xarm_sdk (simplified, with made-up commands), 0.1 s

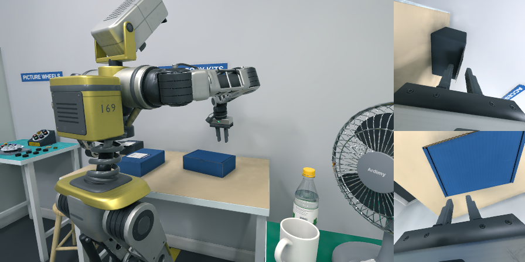R 572 -135 160, 20 -2 -98, 6 100 0, 31. L 475 508 76, 100 0 -5, 5 2 100, 29. Base. Camera -439 -567 415, 85 49 -19, 50 -87 -1
right.set_servo_cartesian([571.6, -134.6, 160.4, -179.8, 11.8, 176.5])
right.set_gripper_position(239)
left.set_servo_cartesian([474.5, 508.3, 75.7, 93.0, 0.9, 90.1])
left.set_gripper_position(227)
base.move(0.0, 0.0, 0.0)

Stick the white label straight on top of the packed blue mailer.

right.set_servo_cartesian([571.7, -134.9, 160.2, -179.8, 11.8, 176.5])
left.set_servo_cartesian([474.5, 508.4, 75.7, 93.1, 0.9, 90.1])
left.set_gripper_position(3)
base.move(0.1, 0.0, 0.0)
